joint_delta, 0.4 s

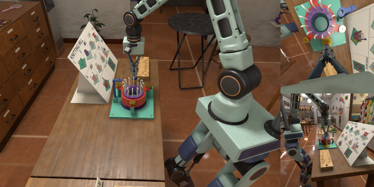R joints 69 26 16 105 -9 50 -119, 289 -394 983, 0 0 -100, 94 -35 0, 0. Torso joints 379. Base. Camera 532 463 1573, -24 -74 -63, -95 30 0

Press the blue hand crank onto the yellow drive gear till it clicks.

R497523495502494480504500 T498
